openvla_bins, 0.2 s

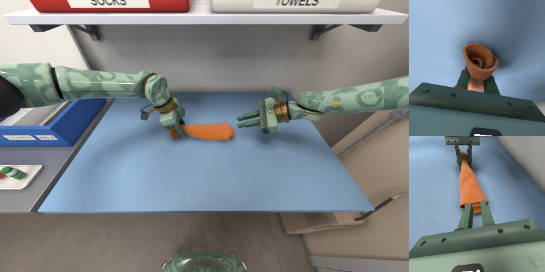R 135 -52 507, -80 16 57, 10 -91 40, 19. L -84 -22 554, 34 60 72, 0 -77 64, 28. Base. Head 0 50. Camera 1231, 0 -64 -77

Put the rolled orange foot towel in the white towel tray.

123 121 126 93 141 173 47 128 128 128 128 128 128 60 128 128 128 128 128
